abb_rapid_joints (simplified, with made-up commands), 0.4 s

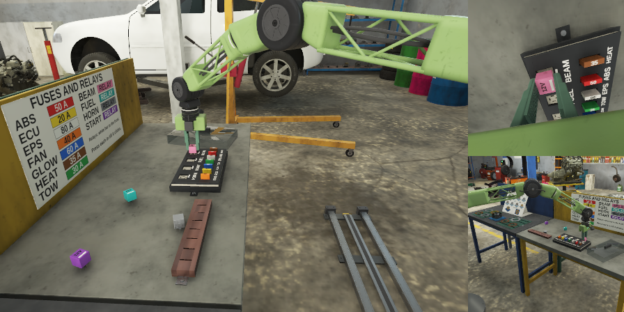R joints 16 78 45 0 57 51, 1114 -299 46, 0 0 -100, -92 -39 0, 28. Torso joints 816. Base. Camera 484 572 510, 42 -81 -42, -89 -45 -2
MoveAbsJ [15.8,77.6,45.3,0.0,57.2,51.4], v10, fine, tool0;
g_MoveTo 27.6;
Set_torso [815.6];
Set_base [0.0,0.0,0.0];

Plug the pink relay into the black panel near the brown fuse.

MoveAbsJ [15.8,79.0,44.4,0.0,56.8,51.4], v30, fine, tool0;
g_MoveTo 0.0;
